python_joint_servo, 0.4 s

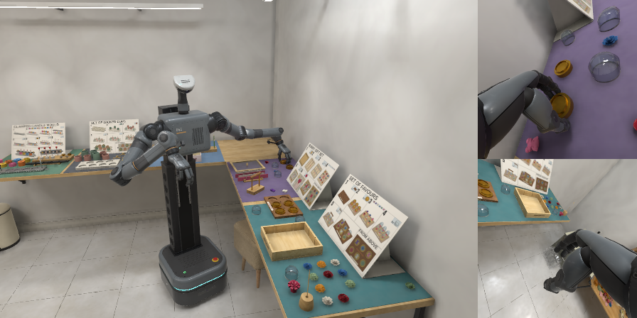R joints 18 48 -13 144 42 -100 40, 469 -190 262, -1 -1 -100, 98 21 -1, 63, tips 17 7 124, 27 86 125, 6 86 125, -13 40 66. L joints -29 51 65 46 82 -76 -75, 55 807 17, 1 0 -100, -98 -19 -1, 59, tips 17 -9 124, 27 -85 125, 6 -84 125, -13 -40 67. Torso joints 696. Base. Camera 1742 -675 871, -79 50 -35, 54 84 -1
right.servo_j([0.313, 0.834, -0.220, 2.509, 0.729, -1.754, 0.698])
right.gripper.move(0.063)
right.move_thumb(0.017, 0.007, 0.124)
right.move_index(0.027, 0.086, 0.125)
right.move_middle(0.006, 0.086, 0.125)
right.move_ring(-0.013, 0.040, 0.066)
left.servo_j([-0.504, 0.890, 1.139, 0.805, 1.429, -1.323, -1.313])
left.gripper.move(0.059)
left.move_thumb(0.017, -0.009, 0.124)
left.move_index(0.027, -0.085, 0.125)
left.move_middle(0.006, -0.084, 0.125)
left.move_ring(-0.013, -0.040, 0.067)
torso.move(0.696)
base.move(0.000, 0.000, 0.000)

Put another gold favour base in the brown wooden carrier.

right.move_index(0.027, 0.087, 0.125)
left.servo_j([-0.509, 0.888, 1.143, 0.816, 1.430, -1.327, -1.306])
left.gripper.move(0.036)
left.move_thumb(0.017, -0.017, 0.123)
left.move_index(0.027, -0.080, 0.125)
left.move_middle(0.006, -0.078, 0.124)
left.move_ring(-0.013, -0.040, 0.066)
